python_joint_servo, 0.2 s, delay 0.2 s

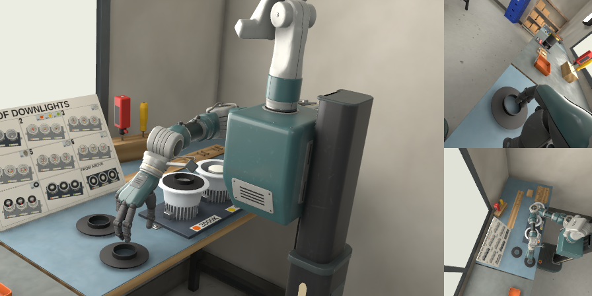R joints 75 19 -90 122 67 -57 13, 308 164 47, 0 1 -100, -3 100 1, 68, tips 15 5 124, 24 88 126, 6 88 126, -10 40 66, -21 39 60. Torso joints 639. Base. Camera -474 968 664, 54 -78 -33, -80 -59 9
arm.servo_j([1.309, 0.324, -1.572, 2.129, 1.177, -0.994, 0.233])
arm.gripper.move(0.068)
arm.move_thumb(0.015, 0.005, 0.124)
arm.move_index(0.024, 0.088, 0.126)
arm.move_middle(0.006, 0.088, 0.126)
arm.move_ring(-0.010, 0.040, 0.066)
arm.move_little(-0.021, 0.039, 0.060)
torso.move(0.639)
base.move(0.000, 0.000, 0.000)

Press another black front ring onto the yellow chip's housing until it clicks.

arm.servo_j([1.292, 0.211, -1.582, 2.049, 1.137, -1.004, 0.270])
